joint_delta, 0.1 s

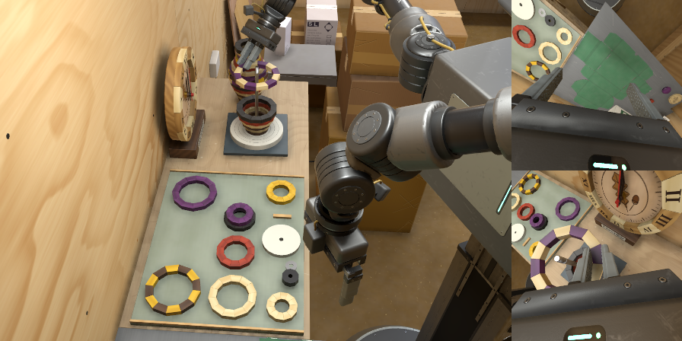R joints 85 111 -97 74 -49 41 -135, 288 -763 247, 66 26 -71, 36 -93 0, 17. L joints 146 -1 -136 110 -30 40 -161, 454 60 396, 0 0 -100, 0 100 0, 110. Torso joints 913. Base. Camera 741 461 1091, -26 -66 -70, -93 37 0

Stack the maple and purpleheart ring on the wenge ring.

R544488392488571499508483 L510502502495498514497500 T491 B500500500
